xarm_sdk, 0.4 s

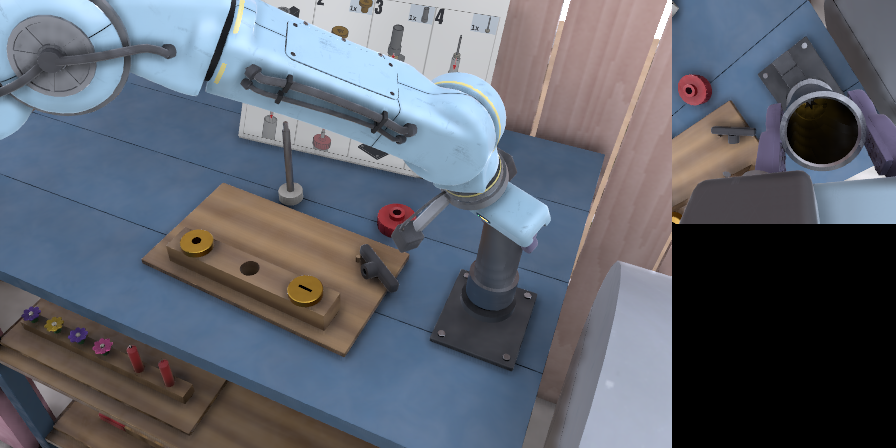R 796 -200 982, 49 9 -87, 18 -98 0, 48. Camera 385 -581 1483, 34 63 -69, 87 -48 -1
arm.set_servo_cartesian([796.2, -199.6, 981.9, 180.0, -29.9, 10.3])
arm.set_gripper_position(562)

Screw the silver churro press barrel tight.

arm.set_servo_cartesian([811.1, -202.7, 981.8, 179.4, -29.8, -25.7])
arm.set_gripper_position(449)
